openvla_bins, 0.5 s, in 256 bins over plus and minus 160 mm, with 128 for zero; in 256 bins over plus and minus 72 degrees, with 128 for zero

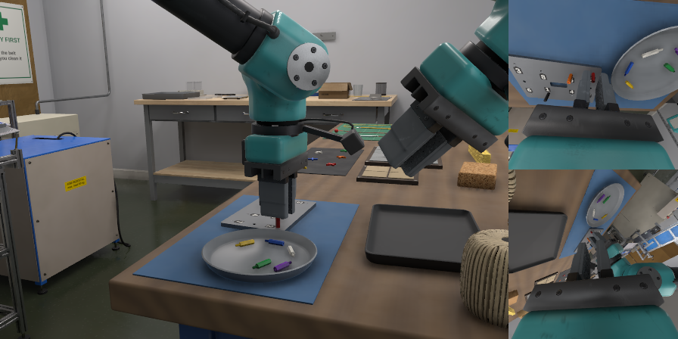R 152 -17 453, -59 65 47, -79 -37 -48, 14. L 33 51 617, 2 98 22, -46 20 -86, 13. Camera 224, -2 -98 -22

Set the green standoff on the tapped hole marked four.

118 131 130 133 117 117 37 121 107 127 124 106 111 60
